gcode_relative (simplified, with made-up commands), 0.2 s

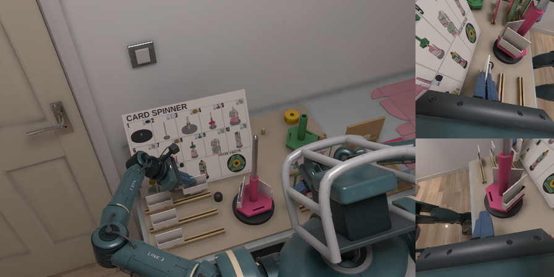R 379 -65 116, 0 79 -61, 100 0 1, 0. L 537 208 123, 2 -71 -71, -100 -1 -1, 2. Base. Camera -299 335 1202, 67 -15 -73, -29 -96 -6

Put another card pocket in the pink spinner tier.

T1 G91 G1 X0.0 Y0.0 Z0.0 A0.0 B0.0 C0.0 S0.5
T2 G91 G1 X-37.5 Y-13.3 Z10.3 A-0.2 B0.0 C0.5 S0.0
